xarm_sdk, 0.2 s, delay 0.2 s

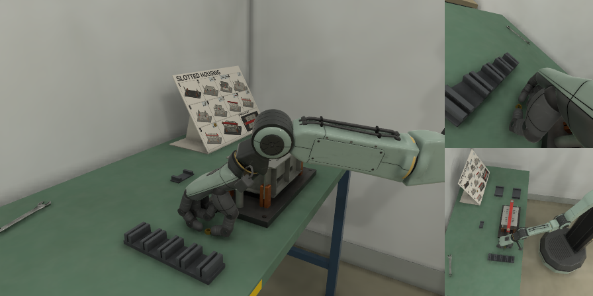R 767 -44 0, 2 0 -100, 93 -37 2, 8, tips 22 37 128, 24 76 130, 8 52 90, -13 48 79. Base. Camera 677 522 390, 9 -94 -33, -100 -9 -2
arm.set_servo_cartesian([766.6, -43.5, -0.3, 179.0, -0.2, 68.4])
arm.set_gripper_position(60)
arm.move_thumb(22.3, 36.8, 128.5)
arm.move_index(23.6, 75.9, 130.4)
arm.move_middle(8.0, 52.3, 89.5)
arm.move_ring(-13.2, 48.4, 79.3)
base.move(0.0, 0.0, 0.0)

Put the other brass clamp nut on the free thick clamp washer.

arm.set_servo_cartesian([766.2, -43.4, -2.5, 178.9, -0.3, 68.4])
arm.set_gripper_position(26)
arm.move_thumb(22.3, 40.3, 128.5)
arm.move_index(24.1, 71.8, 130.3)
arm.move_middle(7.8, 52.3, 89.2)
arm.move_ring(-13.2, 48.0, 79.0)
